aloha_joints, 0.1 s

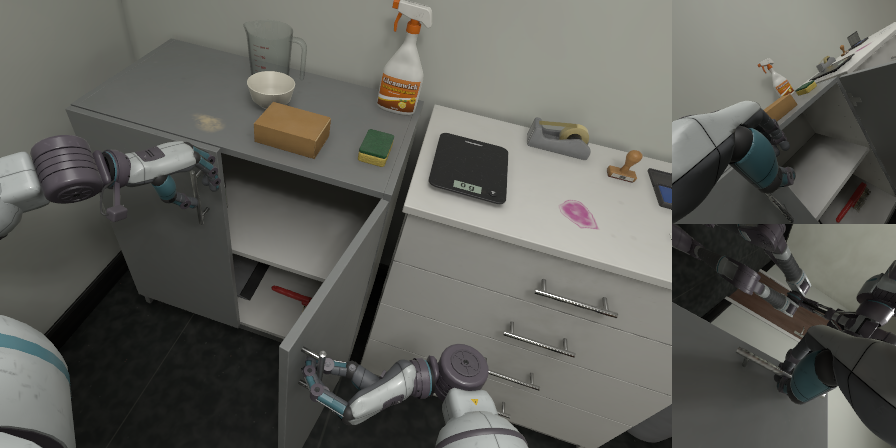R joints 94 10 -80 77 -35 93 -2, 507 250 734, -51 86 -5, -86 -51 2, 0, tips 22 55 151, 32 65 155, 7 61 151. L joints -34 42 72 137 48 -38 32, 428 638 847, 42 14 -90, -85 -30 -44, 31, tips 21 -32 153, 30 -84 155, 5 -83 155. Torso joints 265. Camera 320 -38 1450, 38 58 -72, 88 -46 10
[-0.587, 0.730, 1.249, 2.383, 0.842, -0.670, 0.555, 0.26, 0.021, -0.032, 0.153, 0.030, -0.084, 0.155, 0.005, -0.083, 0.155, 1.634, 0.182, -1.390, 1.342, -0.602, 1.624, -0.028, 0.00, 0.022, 0.055, 0.151, 0.032, 0.065, 0.155, 0.007, 0.061, 0.151, 0.265]

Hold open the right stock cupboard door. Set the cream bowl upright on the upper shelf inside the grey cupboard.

[-0.676, 0.735, 1.418, 2.354, 1.030, -0.669, 0.472, 0.25, 0.021, -0.032, 0.153, 0.030, -0.083, 0.155, 0.005, -0.083, 0.154, 1.636, 0.176, -1.390, 1.330, -0.605, 1.628, -0.035, 0.00, 0.026, 0.079, 0.139, 0.028, 0.042, 0.144, 0.007, 0.057, 0.149, 0.265]
